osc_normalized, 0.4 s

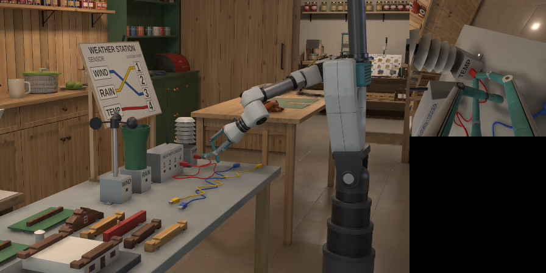R 654 -321 806, 77 3 -64, -64 -2 -77, 32, tips 0 53 154, 6 -3 197, -6 -3 197. Base. Camera -298 1773 1305, 41 -90 -18, -91 -41 1

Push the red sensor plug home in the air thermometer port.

[0.000, 0.000, 0.000, 0.000, 0.000, 0.000, 0.54, 0.000, 0.000, 0.000, -0.071, 0.036, -0.018, 0.065, 0.035, -0.018, 0.000, 0.000, 0.000]
